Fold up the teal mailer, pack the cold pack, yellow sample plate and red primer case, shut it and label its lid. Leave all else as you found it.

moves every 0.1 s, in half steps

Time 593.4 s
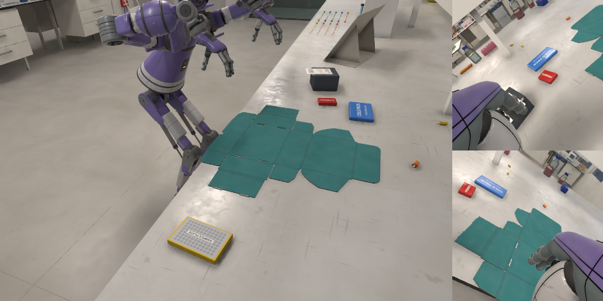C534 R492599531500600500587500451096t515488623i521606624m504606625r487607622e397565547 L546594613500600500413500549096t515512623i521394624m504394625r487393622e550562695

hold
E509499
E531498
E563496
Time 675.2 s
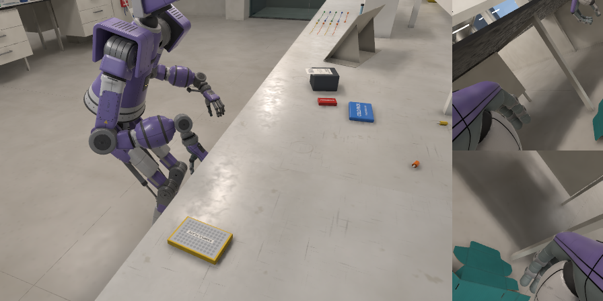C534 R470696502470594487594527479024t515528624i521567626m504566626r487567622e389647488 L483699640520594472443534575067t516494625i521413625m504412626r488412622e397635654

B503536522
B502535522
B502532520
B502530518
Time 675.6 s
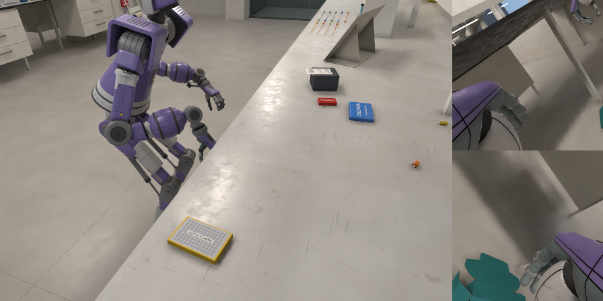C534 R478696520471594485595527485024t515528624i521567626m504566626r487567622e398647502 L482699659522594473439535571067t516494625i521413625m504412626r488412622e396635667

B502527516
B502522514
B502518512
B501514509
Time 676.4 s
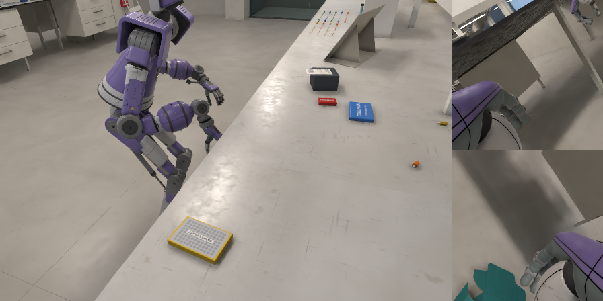C534 R483696534471594484596527490024t515528624i521567626m504566626r487567622e405647513 L482698672523594475436534568067t516494625i521413625m504412626r488412622e394635679

hold
hold
hold
R500504500 L500502500
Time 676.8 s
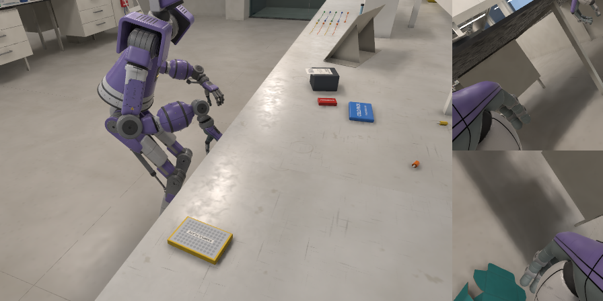C534 R483696534471594484596527490024t515528624i521567626m504566626r487567622e405647513 L481699672523594475436534568067t516494625i521413625m504412626r488412622e394635679

R498510500e498510504 L498508500e500508500
R498516500e497518506 L498516500e500516498
R498520500e499524506 L498522500e500522498
R500526500e499530506 L500528500e502526498
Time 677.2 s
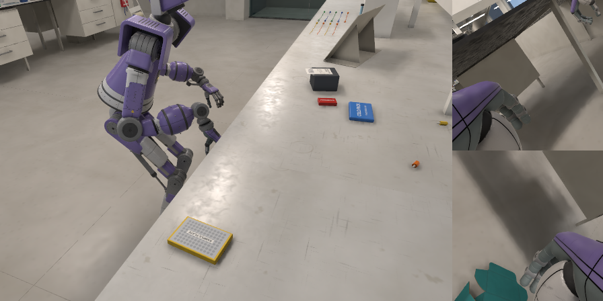C534 R483700534471594484596527490024t515528624i521567626m504566626r487567622e404650514 L481703672523594475436534568067t516494625i521413625m504412626r488412622e394638678

R500534500e499536506 L500534500e502532498
R500540500e499540506 L500540500500500502500e502536498
R500544500500500502500e499542506 L500544500e504540498
R500552500e499542508 L500550500e506542495
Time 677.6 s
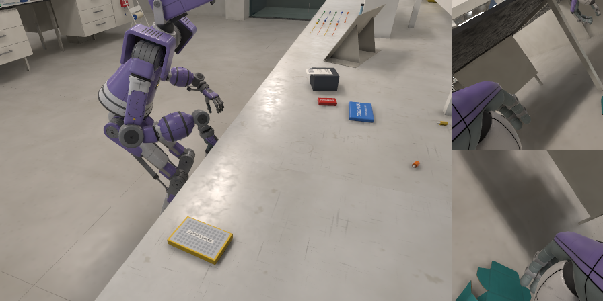C534 R483709534470594484595528490024t515528624i521567626m504566626r487567622e404658516 L481712672522594475435534568067t516494625i521413625m504412626r488412622e395646678

R500552500500500500500e497540506 L500550500e506540495
R500548500e496538504 L500548498e504540496
R500540500e496538504 L500540498e502538498
R500538500e498538504 L500538500e502536498
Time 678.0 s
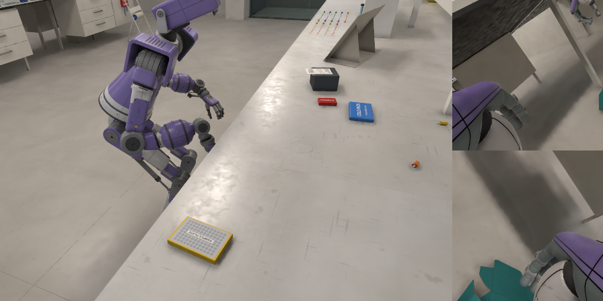C534 R483719534471594484595528490024t515528624i521567626m504566626r487567622e404667517 L481722672522594475435534568067t516494625i521413625m504412626r488412622e396655677

R500540500e498538504 L500540500e502536498
R500542500e498538504 L500542500e504538498
R500544500e498538504 L500544500e504540498
R500540500e500538502 L502540500e504538498
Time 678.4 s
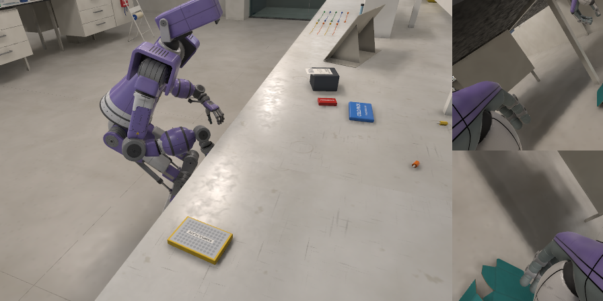C534 R483728534471594484595528490024t515528624i521567626m504566626r487567622e403675518 L481731672522594475435534568067t516494625i521413625m504412626r488412622e397663676

R500542500e500538502 L500542500e504538498
R500540500e500538502 L500540500e504536498
R500540500e500538504 L500540500e502536498
R500542500e498540504 L500544500e504540498
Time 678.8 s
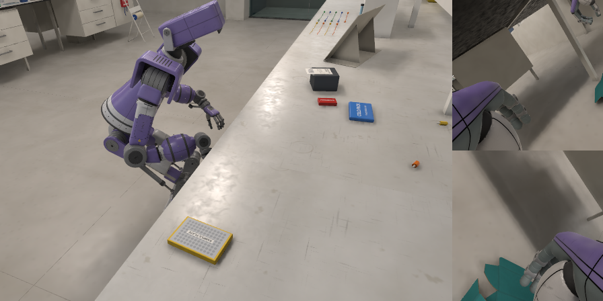C534 R483737534471594484595528490024t515528624i521567626m504566626r487567622e403683518 L481740672522594475435534568067t516494625i521413625m504412626r488412622e397671676

R502542500e500540504 L500542500e504540496
R500542500e500540502 L500540500e504538498
R500544500e500540502 L500544502e504540498
R500544500e500542502 L500544502e506542497
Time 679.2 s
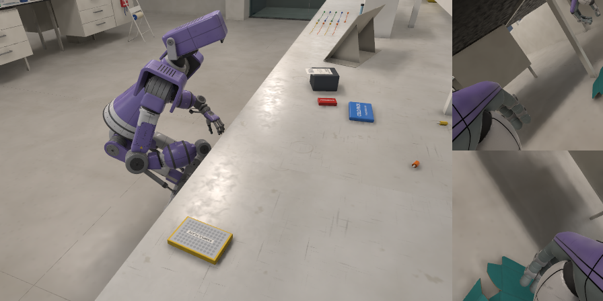C534 R483746534471594484595528490024t515528624i521567626m504566626r487567622e403692519 L481749672522594475435534568067t516494625i521413625m504412626r488412622e398679675

R500542500e500542502 L500542500e504540496
R500544500e500542504 L502544500e504540496
R500544500e500540504 L502544500e504540496
R500542500e500540502 L500542500e504538496
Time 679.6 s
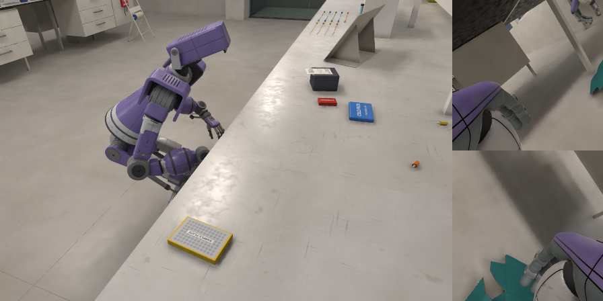C534 R483756534471594484595528490024t515528624i521567626m504566626r487567622e403701519 L481758672522594475435534568067t516494625i521413625m504412626r488412622e399688674

R500540500e500540502 L500540498e502538496
R500542500e500540502 L500542500e504538496
R500542500e500542502 L500542500e504540496
R500542500e500542502 L500542500e504540496
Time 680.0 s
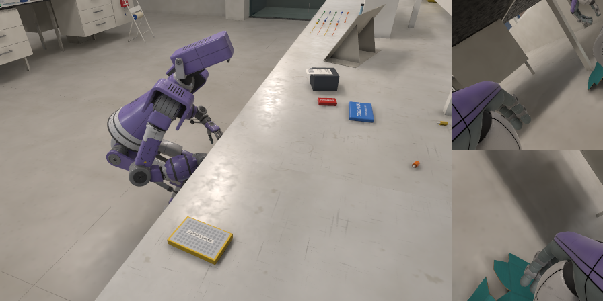C534 R483764534471594484595528490024t515528624i521567626m504566626r487567622e403709520 L481767672522594475435534568067t516494625i521413625m504412626r488412622e400697674

R500542500e500542502 L500542500e504540496
R500544500e500542504 L500542500e506542495
R500540500e500540504 L502540500e504540496
R500540500e500540502 L502540500e504540496
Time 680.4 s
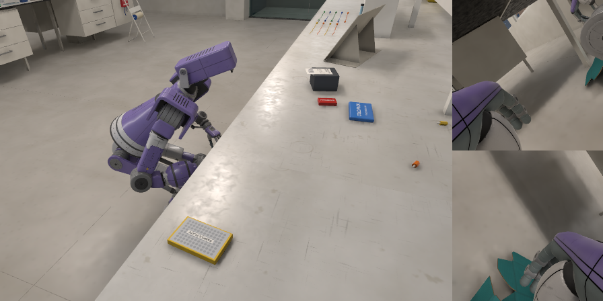C534 R483774534471594484595528490024t515528624i521567626m504566626r487567622e403718520 L481776672522594475435534568067t516494625i521413625m504412626r488412622e401705673

R502540500e500540502 L500540500e504540496
R502542500e500540504 L500542500e505540493
R502540500e498538504 L500542500e505540493
R500540500e498536504 L502542500e506538495
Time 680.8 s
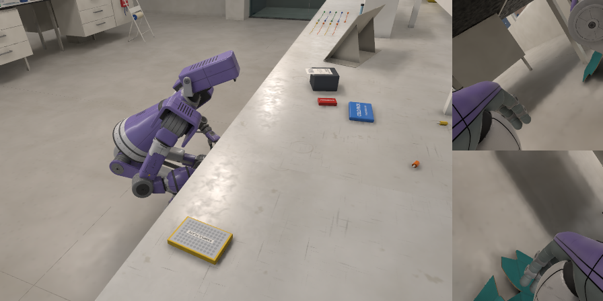C534 R483782534471594484596528490024t515528624i521567626m504566626r487567622e403727521 L481785672522594475435534568067t516494625i521413625m504412626r488412622e402714671

R500538500e498534504 L502538500500500498500e506536495
R500542500e499534506 L500542500e507538493
R500540500e497530506 L500540500e507536493
R500536500e497528506 L500536500e506534495
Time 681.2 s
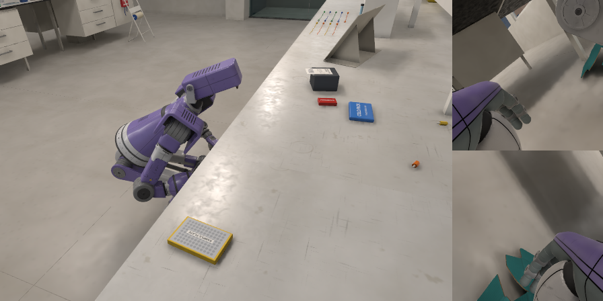C534 R483791534471594484595528490024t515528624i521567626m504566626r487567622e402734522 L482794672523594474436534568067t516494625i521413625m504412626r488412622e403722670

R500528500500500498500e497526506 L500528500e504528496
R500524500e497520506 L500524500e502524496
R500518500e499512508 L500518500e504516496
R500512500e499506508 L500512500e504510496
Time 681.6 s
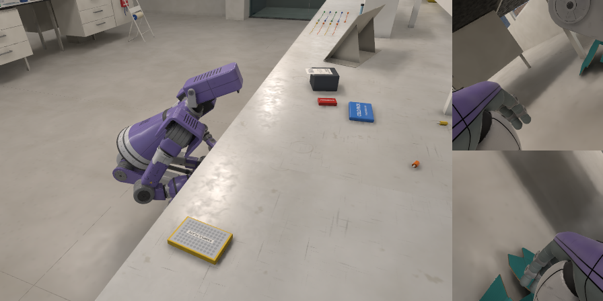C534 R483795534472595484596527490024t515528624i521567626m504566626r487567622e402738524 L482798672523594474436534568067t516494625i521413625m504412626r488412622e404727669

Re499502506 L500506500
hold
hold
R517514494489508507500
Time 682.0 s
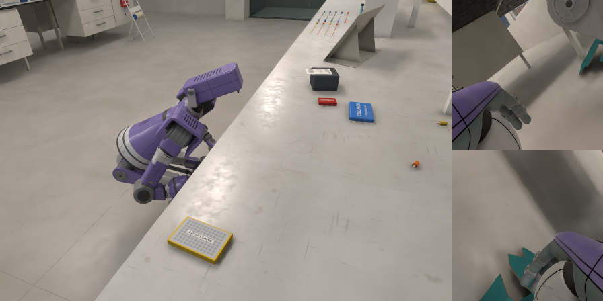C534 R483796534471594483595528489024t515528624i521567626m504566626r487567622e401738524 L482798672523594474436534568067t516494625i521413625m504412626r488412622e404727669

R535526490477516513500
R543528489471520515500
R541528489472520517500e584546529
R541530489472522517500e590540512
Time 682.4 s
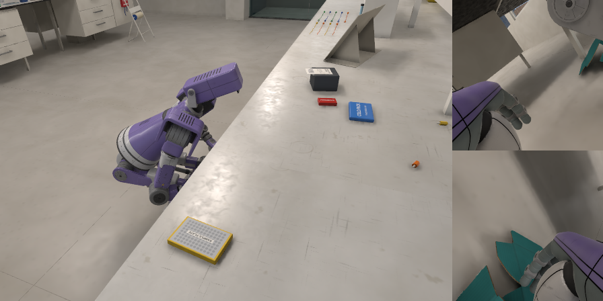C534 R492802531457585470589534469024t515528624i521567626m504566626r487567622e416749532 L482798672523594475436534568067t516494625i521413625m504412626r488412622e404727669

R537530490471520515500e587530503
R531532489473520513500e580522499
R523536485477516513500e565514507
R512542485485510508500e539508508
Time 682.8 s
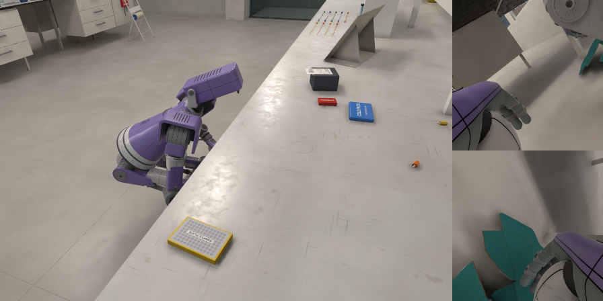C534 R497809528444574462580535451024t515528624i521567626m504566626r487567622e433754533 L482798672523594475436534568067t516494625i521413625m504412626r488412622e404727669

R500548484e514502498
R490550483e500498484
R484550484e494496483
R480550484e491496487
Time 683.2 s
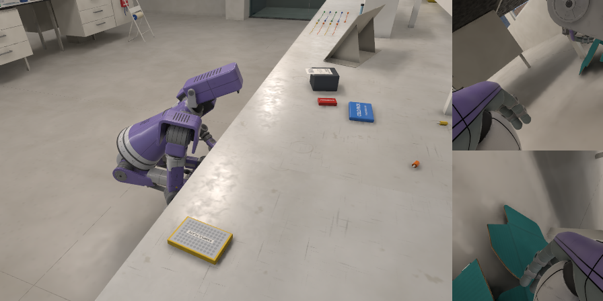C534 R495819524443573462579535450024t515528624i521567626m504566626r487567622e435754531 L482798672523594475436534568067t516494625i521413625m504412626r488412622e404727669

R480546486
R487528491
hold
R500500500
hold
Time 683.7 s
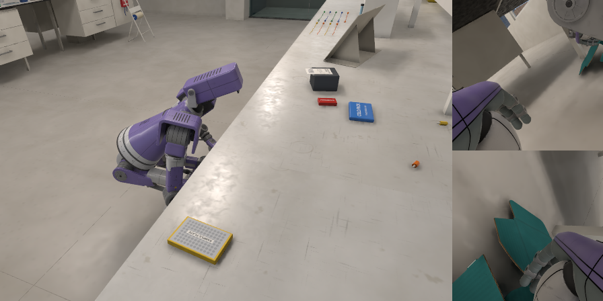C534 R492824523444573462579535450024t515528624i521567626m504566626r487567622e433753531 L482798672523594474436534568067t516494625i521413625m504412626r488412622e404727669

R500502500
R492508497
R483512496
R479514494
